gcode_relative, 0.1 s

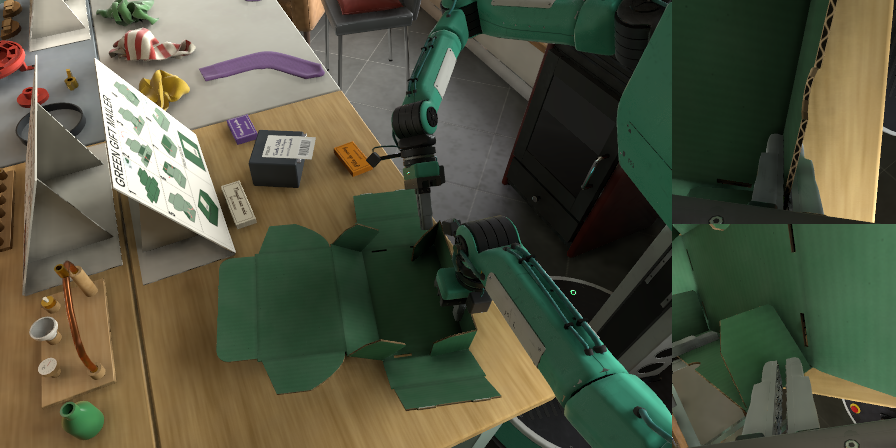R 492 -108 55, 0 73 -68, 0 -68 -73, 5. L 477 87 30, 1 0 -100, -100 2 -1, 3. Base. Camera 740 477 798, -7 -64 -77, -99 15 -3

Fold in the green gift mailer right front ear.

T1 G91 G1 X6.3 Y-6.2 Z14.1 A-2.2 B-2.9 C3.0 S7.6
T2 G91 G1 X0.0 Y0.0 Z0.0 A0.0 B0.0 C0.0 S0.0
